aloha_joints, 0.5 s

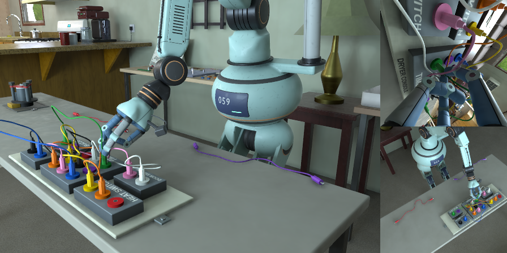R joints -11 49 110 35 -34 -8, 583 44 781, 67 -18 -72, 67 -26 69, 18, tips 0 28 102, 9 5 144, -10 6 144. Torso joints 271. Base. Camera 977 730 1068, -67 -68 -28, -71 70 -1
[-0.191, 0.850, 1.923, 0.619, -0.586, -0.148, 0.13, 0.000, 0.028, 0.102, 0.009, 0.005, 0.144, -0.010, 0.006, 0.144, 0.271, 0.000, 0.000, 0.000]

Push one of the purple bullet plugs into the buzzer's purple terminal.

[-0.191, 0.849, 1.924, 0.620, -0.586, -0.148, 0.17, 0.000, 0.028, 0.102, 0.014, 0.008, 0.147, -0.013, 0.008, 0.146, 0.271, 0.000, 0.000, 0.000]
